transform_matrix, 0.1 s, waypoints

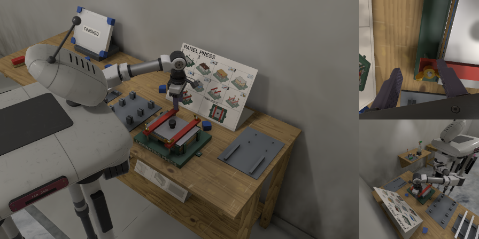R 667 190 110, 0 0 -100, -81 -58 0, 53. Base. Camera -38 -783 1029, 45 62 -65, 80 -59 -1
matrix: 0.582 -0.814 -0.003 0.667 -0.813 -0.582 0.004 0.190 -0.005 0.000 -1.000 0.110; gripper: 0.053
base: 0.000 0.000 0.000

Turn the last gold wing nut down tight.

matrix: 0.585 -0.811 -0.007 0.653 -0.811 -0.585 0.002 0.216 -0.005 0.005 -1.000 0.110; gripper: 0.054
